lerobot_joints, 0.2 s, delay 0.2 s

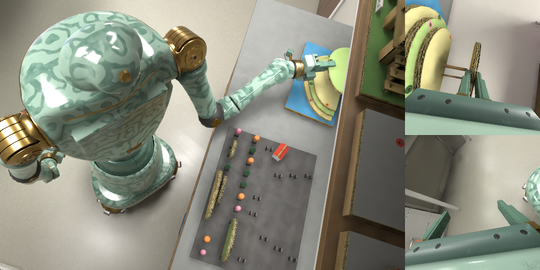R joints -2 20 -96 28 -85 50 25, -215 -259 490, -81 25 -53, 53 71 -47, 110. L joints 32 4 80 106 38 -37 51, 310 755 980, 44 90 1, 1 -2 100, 11. Torso joints 302. Base. Camera 490 -104 1945, -22 29 -93, 59 80 11
{"right_j1.pos": -1.8, "right_j2.pos": 20.1, "right_j3.pos": -95.5, "right_j4.pos": 28.0, "right_j5.pos": -84.9, "right_j6.pos": 50.4, "right_j7.pos": 25.4, "right_grip.pos": 100, "left_j1.pos": 32.0, "left_j2.pos": 3.7, "left_j3.pos": 80.4, "left_j4.pos": 105.5, "left_j5.pos": 38.4, "left_j6.pos": -37.2, "left_j7.pos": 50.9, "left_grip.pos": 10, "t1.pos": 301.5, "forward.pos": 0.0, "left.pos": 0.0, "turn_left.pos": 0.0}

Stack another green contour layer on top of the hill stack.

{"right_j1.pos": -1.8, "right_j2.pos": 20.3, "right_j3.pos": -95.6, "right_j4.pos": 28.3, "right_j5.pos": -85.0, "right_j6.pos": 50.3, "right_j7.pos": 25.8, "right_grip.pos": 100, "left_j1.pos": 30.0, "left_j2.pos": 3.4, "left_j3.pos": 79.9, "left_j4.pos": 103.4, "left_j5.pos": 39.8, "left_j6.pos": -33.9, "left_j7.pos": 49.2, "left_grip.pos": 8, "t1.pos": 301.5, "forward.pos": 0.0, "left.pos": 0.0, "turn_left.pos": 0.0}
